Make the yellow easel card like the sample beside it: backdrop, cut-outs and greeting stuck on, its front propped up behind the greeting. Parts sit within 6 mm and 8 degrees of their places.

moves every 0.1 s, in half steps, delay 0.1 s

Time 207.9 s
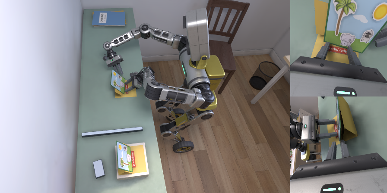C556 R472776481544558432415552490015e513726543 L481784459429570491488500599056e523710402

hold
L500502500
L503496499503502497500
L509488493516504494500
L515480485527506488460
L515472469532508485460
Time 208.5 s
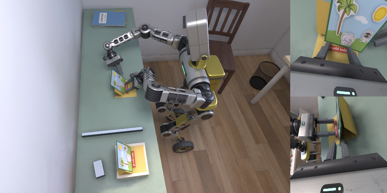C556 R472776482544558431415552490015e513726543 L483783458432573499490493599056e524709398

L512468457535510484469
L504470450533510484500
L496476448532508481500
L487480449532508481500
L484482452533502479500
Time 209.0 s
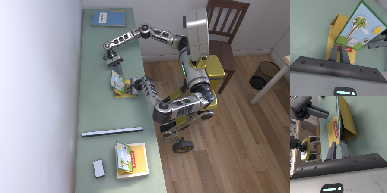C556 R472776481544558431415552490015e513726543 L484775446446579528494463593011e533708368

L487490469539474475500
L495498491543444470500e510516481
L500502500543430466500
L499500502543426464500
L500500500543426464500
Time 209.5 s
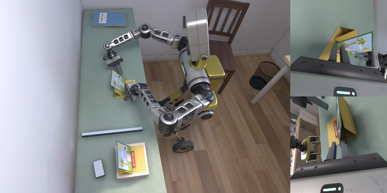C556 R472776482544558431415552490015e513726543 L482773441452579539449439561011e539713356

L500500500543428464500
L500500500543428466500
L498500495543432466500e502518494
L487498479537462468500
L473494460532492475500
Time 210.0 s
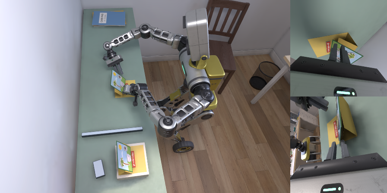C556 R472776482544558431415552490015e513726543 L481773440454579540412453490011e540719355

L466494453529506478500
L459494459529510478500
L452502475529510478500
L451512492528510475500
L465514511528510475500
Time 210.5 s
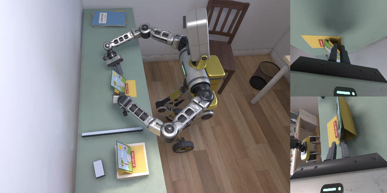C556 R472776481544558431415552490015e513726543 L470773430474573563403479485011e543728351

L480512522525508478500
L491506516514504487500
hold
L500500500
L500502500500500500500
